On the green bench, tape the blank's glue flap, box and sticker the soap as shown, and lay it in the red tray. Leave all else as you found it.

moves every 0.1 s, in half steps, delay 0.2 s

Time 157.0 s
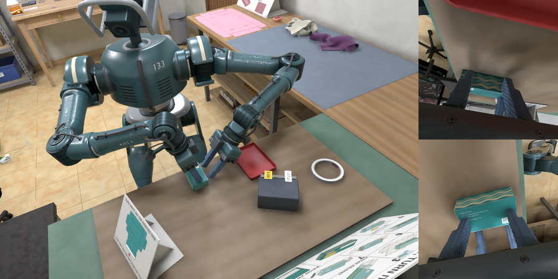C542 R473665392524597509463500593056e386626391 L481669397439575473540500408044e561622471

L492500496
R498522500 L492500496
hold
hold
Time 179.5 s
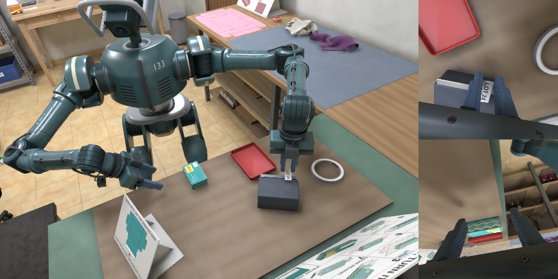C542 R444664388561574526460500592066e341640399 L542656383500600500598500482018e556608456

L500484500
hold
hold
hold
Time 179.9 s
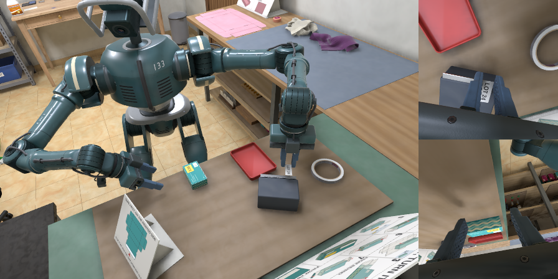C542 R444664388561574526460500592066e341640399 L541652383500600500598500482018e555606456

L486498502500516498500
L470494505500536496500
L448490508500556494500e496488496
L434490512502572494500e494484494
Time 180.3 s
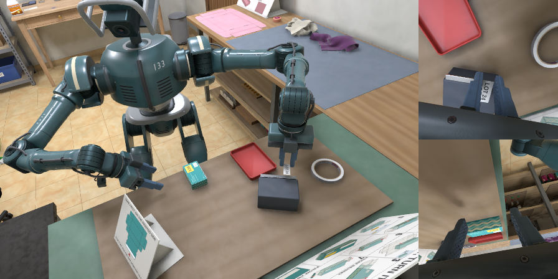C542 R444664388561575526460500592066e341640399 L540651383501600500597499474018e555606456

L423490513502584492500
L419490513502590492500
L417492513502592492500
L415496513502592492500
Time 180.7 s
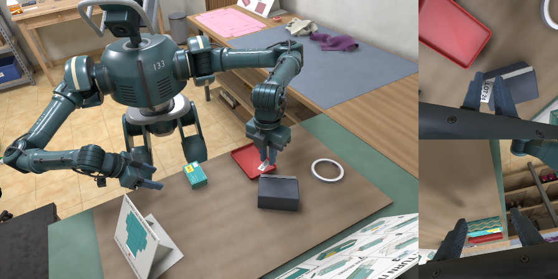C542 R444664388561574526460500592066e341640399 L525649385506600498569495428018e554604454

L415498513502592492509e485492475
L415502513502592492500e481486473
L416506511502592492500
L416512511502592492500
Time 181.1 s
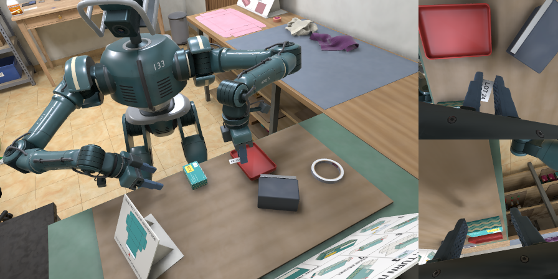C542 R444664388561574526460500592066e341640399 L508648389510599494508493401018e551603449

L415520513500592492500
L415528513500592492500
L422536511500586492500e473504465
L430538510502576494500
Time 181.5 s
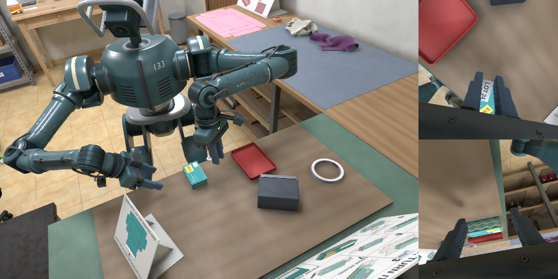C542 R444664388561575526460500592066e341640399 L490651391510599488443496418018e546602442

L448530508502558496500
L464522505500538498500
L482510501500518498500
L494502500500506500500
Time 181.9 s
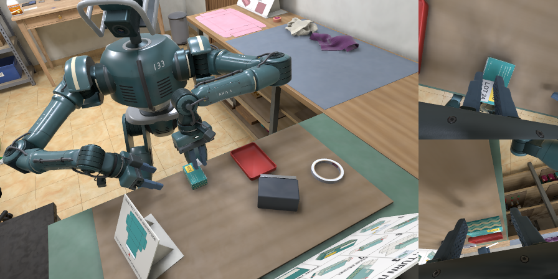C542 R444664388561574526460500592066e341640399 L477658393508598484410500456018e541604435

hold
L502500500
hold
hold
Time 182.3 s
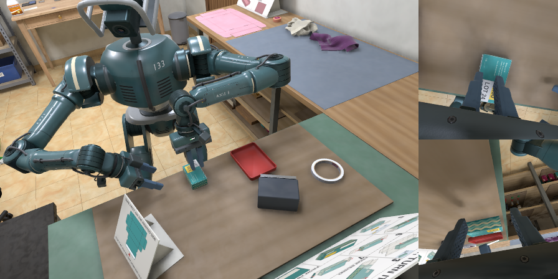C542 R444664388561574526460500592066e341640399 L475659394507598484408500460018e540605434

L509512482
L517524467
L517528467
L513520478
L506516488
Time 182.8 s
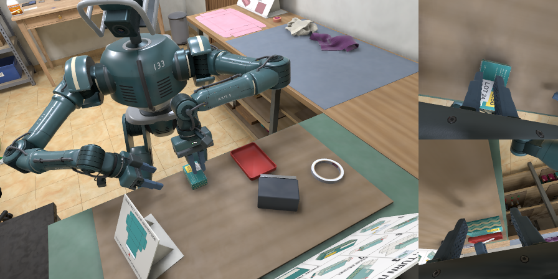C542 R444664388561574526460500592066e341640399 L477662390507599484408500460018e540606434

L502512496
L500508500
hold
hold
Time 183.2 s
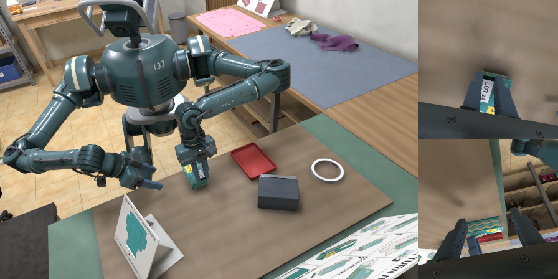C542 R444664388561575526460500592066e341640399 L478665387507598484408500460018e540608434

hold
hold
L500500500500500500510
L500500500500500500506
hold
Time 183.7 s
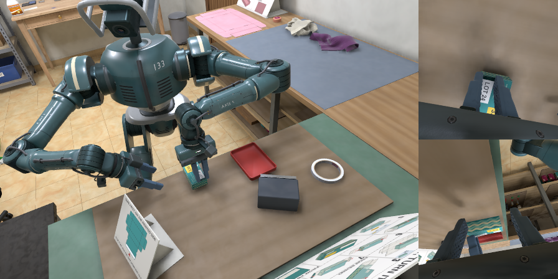C542 R444664388561574526460500592066e341640399 L478666387507598484408500460018e540608434

hold
hold
hold
hold
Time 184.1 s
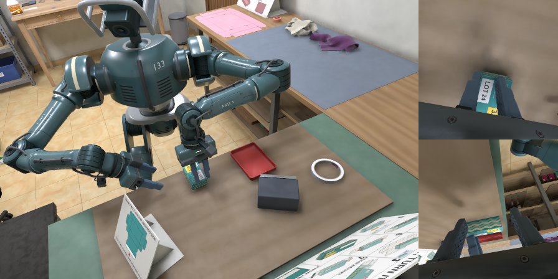C542 R444664388561574526460500592066e341640399 L478666387507598484408500460024e540608434

hold
L498498500504500502500
L498492502514500506500
L498488504520500509500
L500486504522500509500
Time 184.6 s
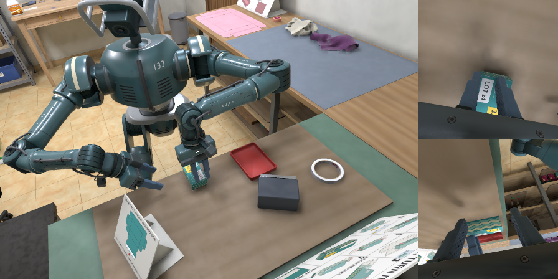C542 R444664388561574526460500592066e341640399 L478666387506599485408500460024e540608434

L498490504518500507500
L498494502510500504500
hold
hold
